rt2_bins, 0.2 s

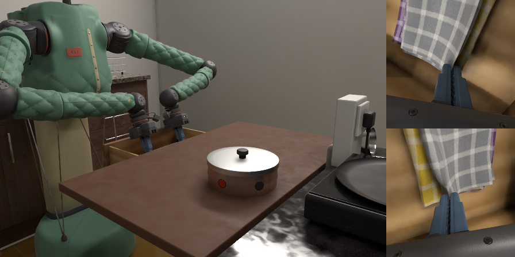R 589 -8 714, 36 0 -93, 92 18 35, 2. L 553 219 700, 36 0 -93, -92 -18 -35, 2. Base. Camera 1535 -809 1146, -64 72 -26, 75 66 -2

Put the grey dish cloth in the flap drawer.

0 128 128 128 128 128 128 185 128 128 128 128 128 128 184 128 128 128
